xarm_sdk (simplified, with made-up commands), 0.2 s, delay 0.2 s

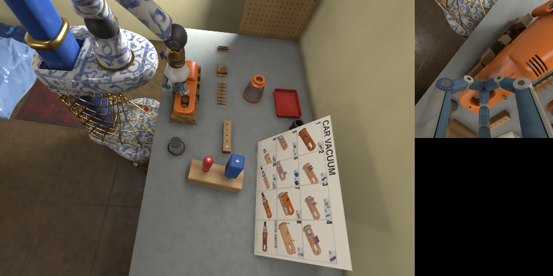R 348 -153 874, 0 0 -100, 97 23 0, 3, tips 0 -9 133, 9 4 132, -8 5 132. Base. Camera 433 -708 1582, 6 44 -90, 100 4 8
arm.set_servo_cartesian([348.4, -153.4, 873.8, -179.8, 0.2, 103.1])
arm.set_gripper_position(18)
arm.move_thumb(0.0, -9.3, 132.5)
arm.move_index(8.8, 4.1, 132.1)
arm.move_middle(-7.8, 5.2, 132.3)
base.move(0.0, 0.0, 0.0)

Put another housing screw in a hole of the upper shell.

arm.set_servo_cartesian([350.0, -151.7, 867.2, -179.8, 0.2, 103.1])
arm.set_gripper_position(6)
arm.move_thumb(0.0, 4.6, 121.4)
arm.move_index(-9.2, -4.9, 116.2)
arm.move_middle(8.2, -6.7, 116.3)
base.move(0.0, 0.2, 0.0)
